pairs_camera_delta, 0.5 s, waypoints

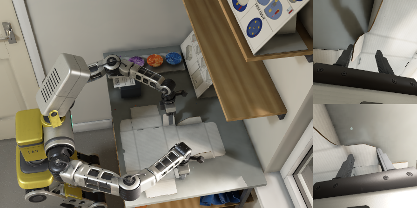R 117 318 1810, 2 56 83, 18 81 -55, 57. L 67 70 1934, 6 72 69, 18 67 -72, 56. Base. Camera 2433, 4 -61 -79

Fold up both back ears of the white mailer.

R: position x=+0 y=-1 z=+2 rotation rx=+0.3 ry=-0.1 rz=+0.0 grip=-1 | L: position x=+10 y=+60 z=-19 rotation rx=-15.0 ry=+2.2 rz=-0.9 grip=-27 | base forward=+0 left=+0 turn_left=+0.0
